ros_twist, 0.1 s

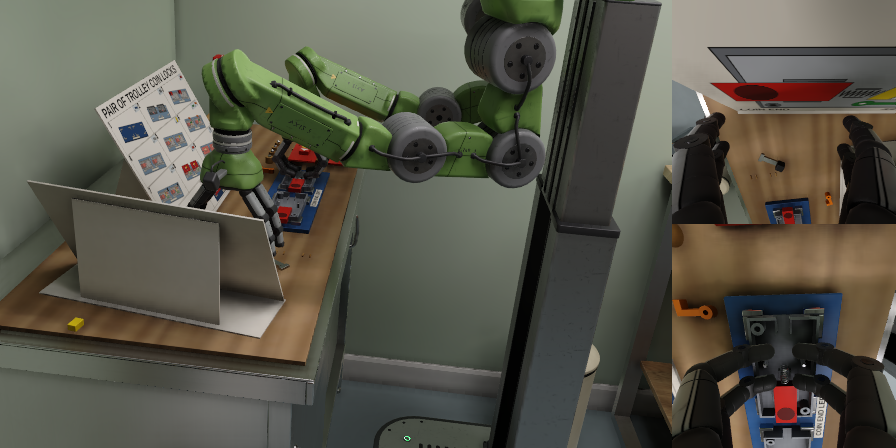R 462 -181 28, 0 0 -100, -100 0 0, 17, tips 18 -16 131, 18 16 131, -18 17 131, -18 -16 130. L 493 348 115, 0 0 -100, 98 -17 0, 126, tips 18 74 147, 18 -74 147, -18 -74 147, -18 74 147. Base. Camera 236 1383 621, 8 -91 -41, -99 -11 6

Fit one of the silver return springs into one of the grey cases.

right_twist: {linear: {x: 0.000, y: 0.000, z: 0.000}, angular: {x: 0.00, y: 0.00, z: 0.00}}
right_gripper: {position: 0.021}
right_thumb: {thumb_x: 0.000, thumb_y: 0.000, thumb_z: 0.000}
right_index: {index_x: 0.000, index_y: 0.012, index_z: -0.003}
right_middle: {middle_x: 0.000, middle_y: 0.012, middle_z: -0.001}
right_ring: {ring_x: 0.000, ring_y: -0.010, ring_z: -0.006}
left_twist: {linear: {x: 0.000, y: 0.000, z: 0.000}, angular: {x: 0.00, y: 0.00, z: 0.00}}
left_gripper: {position: 0.126}
left_thumb: {thumb_x: 0.000, thumb_y: 0.000, thumb_z: 0.000}
left_index: {index_x: 0.000, index_y: 0.000, index_z: 0.000}
left_middle: {middle_x: 0.000, middle_y: 0.000, middle_z: 0.000}
left_ring: {ring_x: 0.000, ring_y: 0.000, ring_z: 0.000}
cmd_vel: {linear: {x: 0.000, y: 0.000}, angular: {z: 0.00}}
